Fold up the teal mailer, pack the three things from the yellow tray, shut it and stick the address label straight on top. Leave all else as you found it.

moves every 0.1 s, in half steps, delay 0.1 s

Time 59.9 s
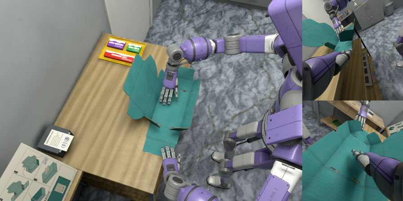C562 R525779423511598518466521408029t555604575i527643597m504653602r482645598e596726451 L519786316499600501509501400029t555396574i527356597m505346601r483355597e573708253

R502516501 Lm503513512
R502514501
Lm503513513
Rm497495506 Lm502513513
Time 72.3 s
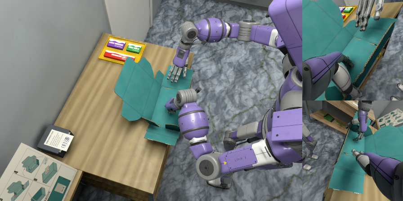C562 R541765452515597520446524419027t555604575i527643597m505648608r482645598e618719471 L530775384527594478573465441075t515500624i524411626m506409625r490460566e553730307

R523480580503516499500 Li502490499m500495501
R491498570502518501500 Li502489498m500495500
R454518554502520501500
R429532536504518500500 Lt499493501i502488498
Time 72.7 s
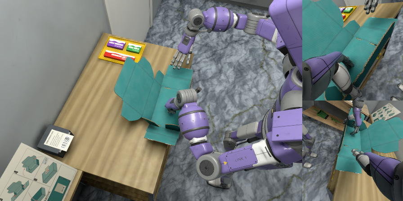C562 R544762467517597519437525427029t555604575i527643597m505653602r482645598e619716473 L530775384527594478573465441075t515499624i523410626m506408625r490460566e553730307

R415542524504516500500
R412546516504516502500 Li503488498m501495501
R414548506 Li503487498
R421548491503494499500
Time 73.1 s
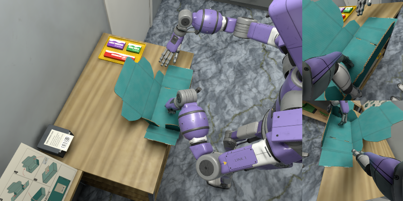C562 R528770472519596519428526435029t555604575i527643597m505653602r482645598e603717465 L530775383527594478573465441075t515499624i524410625m506408625r490460566e553730307

R431546478503482499500 Li502486498
R446538469501478498500
R474520475500480500500 Lm500495501
R507496484500482500500 Li503485498
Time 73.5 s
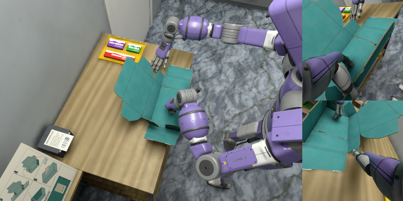C562 R516778467518596521436527428029t555604575i527643597m505653602r482645598e588714455 L530775383527594478573465441075t515499624i524410625m506408625r490460566e553730307

R529480493501482498500
R536468498501482498500 L502524496
R529464498500480496500 Li503484497
R526464492500480496500
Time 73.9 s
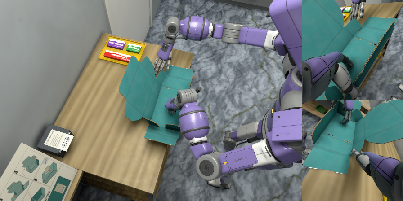C562 R522773466515596524446528421029t555604575i526643597m505653602r482645598e596716461 L530775383527594478573465441074t515498625i524409626m506407625r490460566e553730307

R522466481501482494500
R517468471500486491500i501500499 Li503483496
R513472462499490488500i502500499 L501524498
R510476454499496488500i502501498
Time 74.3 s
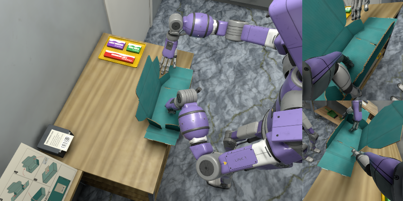C562 R527765461517595526457531415029t555604575i526642598m505653602r482645598e597715463 L530775383527594478573465441075t515498625i524408626m506407625r490460566e553730307

R507484449499504488500 Lt499495501
R505492443496512489500e498504495 Li502485497
R505498445495520491500
R506502446496528494500i501501499 Lt499494500i502486497
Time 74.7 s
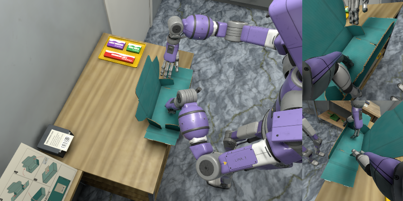C562 R530761449526594523454533418028t555604575i527643596m504652604r482645598e597716462 L530775383527594478573465441077t515499625i524407625m506407625r490460566e553730307

R506506448496534494500i500501500m501502498 Lt500496500i500497499m500500501
R502508451496536494500i499500501m501502497 Lt500494500i500503500m500503500r500500498
R500510452496536494500 Lt500492501i500505501m500504500r500500497
R500510452496534494500m501503497 Lt500493501i500503501m500502500r500500497
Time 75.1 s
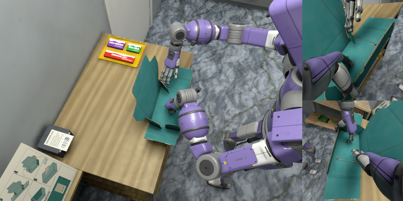C562 R531762439533593515438534429029t555604575i527644596m504652603r482645598e599720460 L530775384527594478573465441076t515500624i524409625m506409625r490460565e553730307

R497508462497528497500m501502498 L505524493t500495501i500501501m501500500r500500497
R496506479498516499500m501502498 Lt500496501m500498500r500500497
Rm500501498 Lt500496501r500499498
L505526493t500496501i500499500r500499500
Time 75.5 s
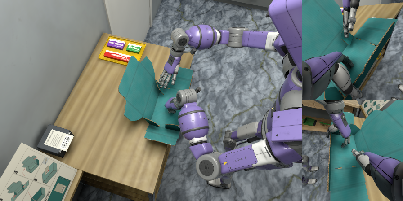C562 R531763433537593508428534440030t555604575i527644597m505654601r482645598e600722459 L530775384527594479573466440077t515502624i523410625m506410625r490459561e553730307

Lt500496501r500500501
Lm500498500r500500502
hold
R497504503501500498500m499500500 Lt500495500r500500502
hold
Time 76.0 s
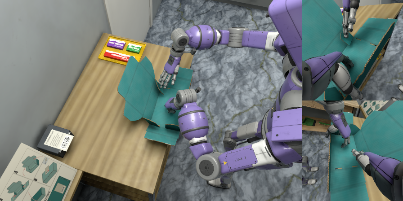C562 R531764433537592508428534439030t555604575i527644597m505654601r482645598e600722459 L530775384527594479573466440078t515503624i523410625m506410625r490459563e553730307

R496504500
Rm499500501 Lt499498501
Lr500501501
Rm500499501
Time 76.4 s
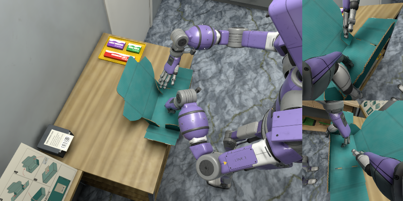C562 R531764433537592508428534439030t555604575i527644597m504654602r482645598e600722458 L530775384527594479573466440079t515504624i523410625m506410625r490460564e553730307

R499502502m500498502
R527504503501498503500
R564506504501496507500m500501499
R586506508503494508500m500501498
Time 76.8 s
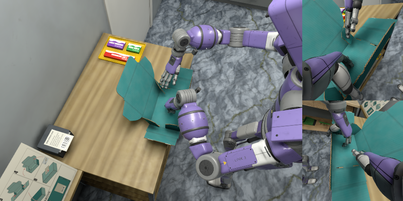C562 R537764433535593509428533439029t555604575i527644597m504653603r482645598e606724461 L530775384527594479573466440080t515505624i523410625m506410625r490460565e553730307

R589502511503492508500
R578488521503492508500
R565472535501492507500
R565462542501492507500 L506526492
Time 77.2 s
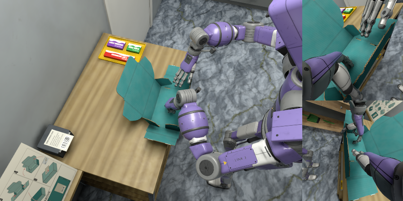C562 R555761439527595514430529435029t555604575i527644597m504653601r482645598e624722470 L530775384527594479573466440080t515505624i523410625m506410625r490460565e553730307

R568466539502494510500
R575482524502494510500m500500501
R583498510503494508500
R582516502503492508500
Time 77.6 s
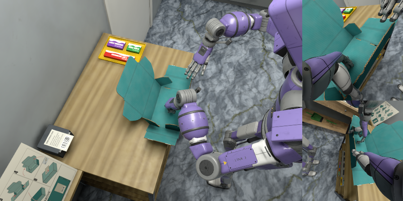C562 R569757443520597516431526433030t555604575i527643597m504654602r482645598e643711478 L530775384527594479573466440080t515505624i523410625m506410625r490460565e553730307

R577528499503492508500
R548550501
R512572508
R476562515 Lt500494501
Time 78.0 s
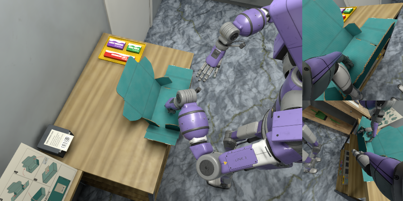C562 R579767443515597518432524431029t555604575i527643597m504653602r482645598e654703480 L530775384527594479573466440080t515505624i523410625m506410625r490460565e553730307

R448532519
R434508517500498500500
R431504513500496500500 Lt500495501
R431502509501488498500
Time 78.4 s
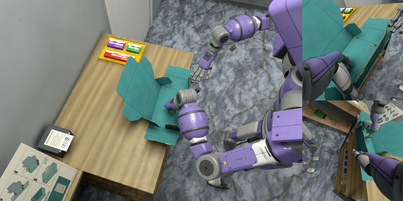C562 R568771447516597518433524430029t555604575i527643597m504653602r484644598e645715476 L530775384527594479573466440079t515504624i523410625m506410625r490460565e553730307

R430502504504478495500r499501499
R435500499505470493500r498501499
R440498497505466493500m500501498
R445496495505464493500
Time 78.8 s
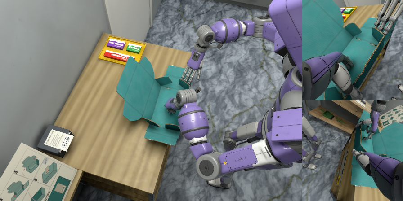C562 R554771447515596525452529417029t555604575i527643597m505652603r482645597e629721472 L530775384527594479573466440079t515504624i523410625m506410625r490460565e553730307

R444496493505462493500r501500500
R444496488507460494500r501500500
R447496481509462495500m499501499
R450496469511462494500m498503497
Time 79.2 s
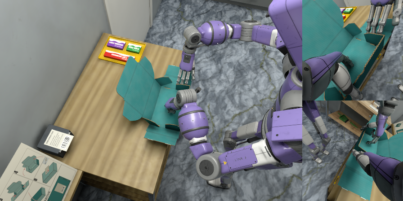C562 R544770445512594532475534409028t555604575i527643597m505652604r483645597e612722467 L530775384527594479573466440079t515504624i523410625m506410625r490460565e553730307

R454496460511464494500
R468496468508476497500 Lt500496501
Ri500502498m501500500
Rm501499501
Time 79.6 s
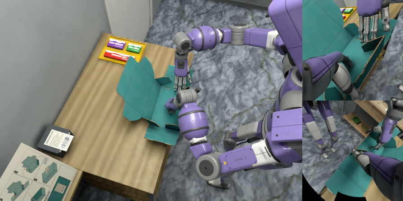C562 R538768440508592539492540409029t555604575i526642599m504654601r483645597e602721461 L530775384527594479573466440080t515505624i523410625m506410625r490460565e553730307

Lt500494501
Ri501501499 Lt500493501i500499501
R510486517497514503500 Lr500499499
R523466541492532508500i501500499
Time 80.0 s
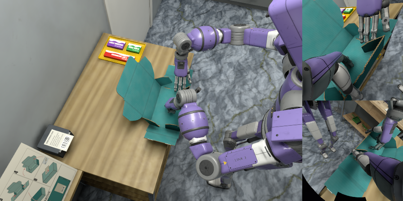C562 R539768440508592538488539409029t555604575i526643599m504654602r483645597e604721463 L530775384527594479573466440079t516504624i523410625m506410625r490460564e553730307

R545454551491544509500i501499500 L506528492
R566454543490546509500i501502497
R582472532490544509500i500502498 Lm500499500
R593494528490544509500 Lr500500499
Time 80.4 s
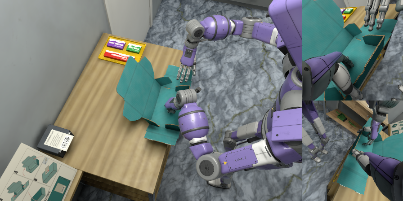C562 R552759449512595529458531415030t555604575i527644596m504653602r483645597e623717473 L529775384527594479573466440079t516504624i523411626m506409625r490459564e553730307

R594520524491544509500
R593536522492542508500
R590544518492540508500e617408528
R591550516490542507500e593360532
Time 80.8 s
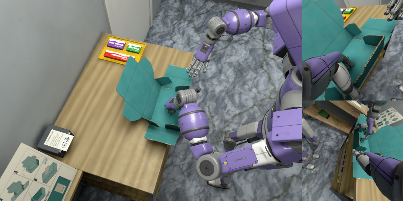C562 R571765453513597519432523430030t555604575i527644596m504653602r483645597e650705480 L529775384527594480573466440079t516504624i523411626m506409625r490459563e553730307

R578560513490536509500e552366525
R560574509491528509500
R537590505494518508500
R516596507495510507500 L506526492
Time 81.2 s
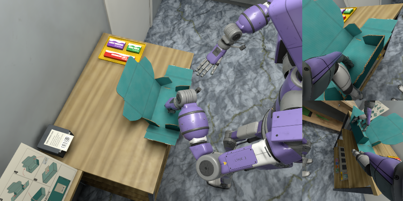C562 R584779455510599511418515445030t555604575i527644596m504653602r483645597e658688483 L529775384527594480573466440079t516504624i523411626m506409625r490459563e553730307

R495584507496506505500
R476562509
R461536513
R455518513500500500500
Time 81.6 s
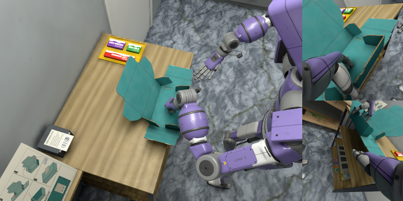C562 R581792456508599509416512447030t555604575i527644596m504653602r483645597e659706477 L530775384527594479573466440079t516504624i523411626m506409625r490459563e553730307

R465504511
hold
hold
hold
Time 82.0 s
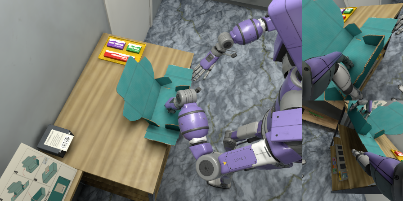C562 R577793458508599509416512447030t555604575i527644596m504653602r483645597e657710476 L530775384527594479573466440079t516504624i523410626m506409625r490459563e553730307

R495480498496498505500
R491458496492496508500
R489446495490496507500
R488448492489494504500
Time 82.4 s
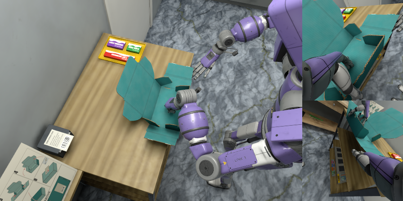C562 R576786457504600505417506445030t555604575i527644596m504653602r483645598e658704478 L530775384527594479573466440079t516504624i523410626m506409625r490459563e553730307

R485446489491492505500r499500499
R480446485496490505500r498500499
R476450476498488504500
R469460471497484501500r500501500
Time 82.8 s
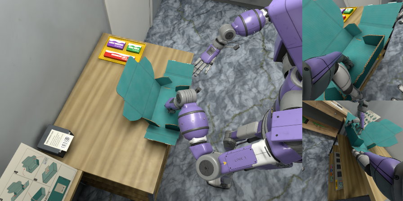C562 R572775453501600502421502439029t555604575i527644596m505652603r482645597e657699480 L530775384527594479573466440079t516504624i523410626m506409625r490459563e553730307

R462472468498480499500m499502498r501500500
R456482465498476499500
R455492469500474500500m500502497
R455500473500472500500m501503497
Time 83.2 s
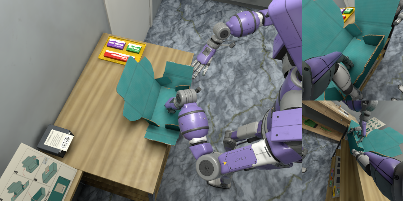C562 R563770446500600501433501426029t555604575i527644596m503652604r483644597e650710478 L530775384527594479573466440079t516504624i523410626m506409625r490459563e553730307

R460504478500476500500
R470506484498484499500m502503496
R492518514492498494500i496498502
R515528546484510491500m501503496
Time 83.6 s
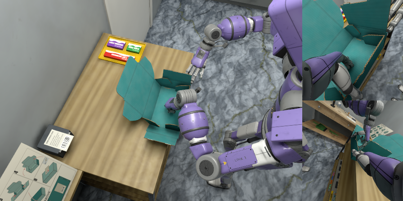C562 R559771444501600498441499419030t555604575i528645595m505652604r483645597e643716475 L529775384527594479573466440079t516504624i523410626m506409625r490459563e553730307

R530536566481516489500i497498503m500503496
R528532569479518488500m500502497
R520516568480518487500i499499501
R514502567480518487500i501500500
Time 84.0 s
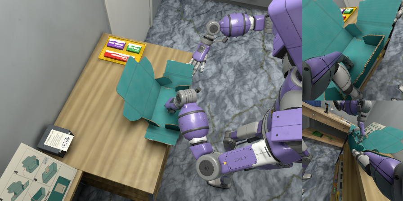C562 R565776457508598482432492427029t555604575i525643598m505652604r483645597e646716475 L530775384527594479573466440079t516504624i523410626m506409625r490459563e553730307

R508490567479518488500m499501498
R506488562479516488500m499502497
R502492540
R500498515495504498500m500503496
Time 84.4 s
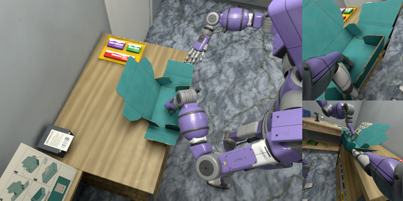C562 R567774468512594468424488436028t555604575i527643597m504651605r483645597e643716476 L530775384527594479573466440079t516504624i523411626m506409625r490459563e553730307

hold
hold
Rm500502498
Rt511492504i499495505m500497502r500500501
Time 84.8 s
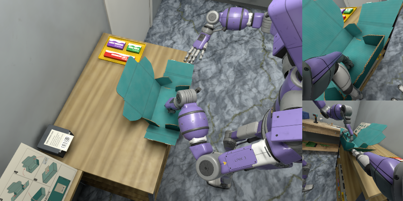C562 R567774468511594468424487437028t555604575i527643597m504651605r483645597e644716476 L530775384527594479573466440079t516504624i523411626m506409625r490459563e553730307

Rt523467520i497485514m500491508r501495506
Rt514438538i496476520m500476516r502487512
Rt479416544i496470520m500464516r504473519
Rt441416529m500467510r503476515
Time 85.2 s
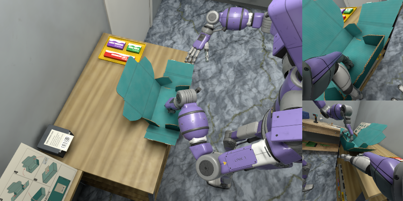C562 R567774468511594468424488437063t571544613i523619618m504625622r485630611e644716476 L530775384527594479573466440079t516504624i523410626m506409625r490459563e553730307

Rt450446511i499487506r502484508
Rt469472498r501487505
Rt489490497
Rt494496498
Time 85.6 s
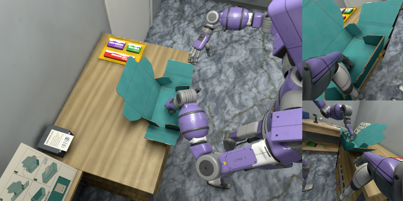C562 R567774468511594468424488437096t518489623i521606624m504607625r487608621e644716476 L530775384527594479573466440079t516504624i523410626m506409625r490459563e553730307

hold
Rt498499500
hold
hold
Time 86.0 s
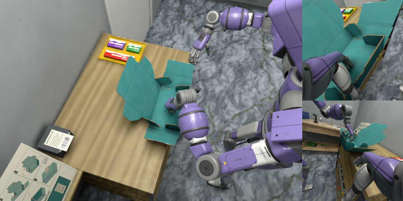C562 R567774468511594468424488437096t515487623i521606624m504607625r487607621e644716476 L530775384527594479573466440079t516504624i523410626m506409625r490459563e553730307

hold
R459494504487518494500
R420486504472536490500
R400484504464546488500
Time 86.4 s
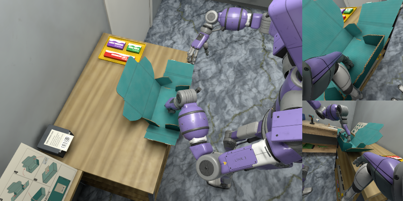C562 R560772468510590458416485447096t515487623i521606624m504606625r487607621e638719474 L530775384527594479573466440079t516503624i523410626m506409625r490459563e553730307

R404486504463548490500 Lt500494501i501499500r500500499
R409488503465548491500
R411490504465548489500e451512483
R415492504465546489500e457508483
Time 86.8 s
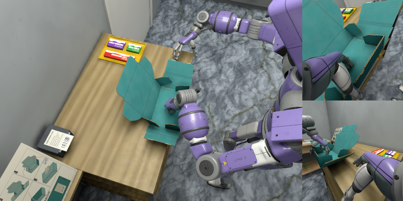C562 R538769468496574432402483487096t515487623i521606624m504606625r487607621e626723470 L530775384527594479573466440079t516503624i523410625m506409625r490459562e553730307

R415494504465548489500 Lt499495501r500500501
R420498504465548491500 Li500498500
R422498503465548491500
R426500500465548489500 Lt499495501r500500501
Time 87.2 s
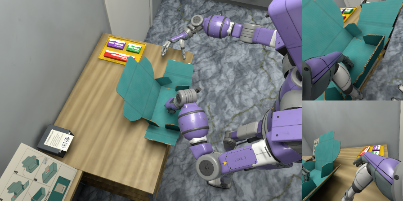C562 R523767467479558421402490519096t515487623i521606624m504606625r487607621e618726466 L530775384527594479573466440079t515504624i523410625m506409625r490459563e553730307

R430502495467544490500 Lm500499501
R449504477477528492500 Lt500495501
R468506459488508497500 Lr500501501
R481506450495496498500
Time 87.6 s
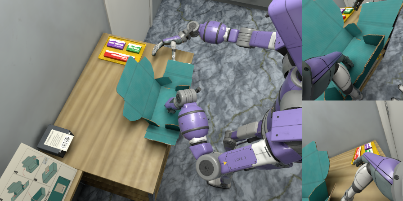C562 R512767463466546418408501539096t515487623i521606624m504606625r487607621e615729462 L530775384527594479573466440080t515504624i523410625m506409625r490459564e553730307

R481504448495494498500
R482498451490494493500
R484496451483496490500
R483490455480498487500
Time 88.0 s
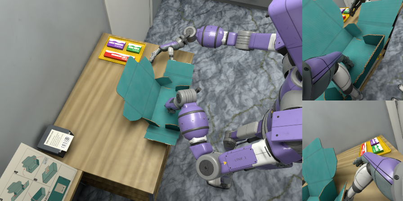C562 R509766451471539412407509535096t515487623i521606624m504606625r487607621e613730459 L530775384527594479573466440079t515504624i523410625m506409625r490460564e553730307

R485486456478498486500
R484484453478496486500e485490500
R484486451480494487500t501501500e481490498
R482486451483492488500e477494492
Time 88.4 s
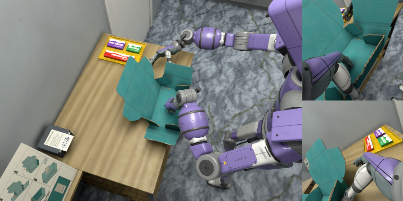C562 R507762442477529407407522530096t514488623i521606624m504606625r487607621e610729459 L530775384527594479573466440080t515504624i523410625m506409625r490460564e553730307

R484490453486490492500e477502488
R489494471t502500500e486502492
L506528492
L506526492
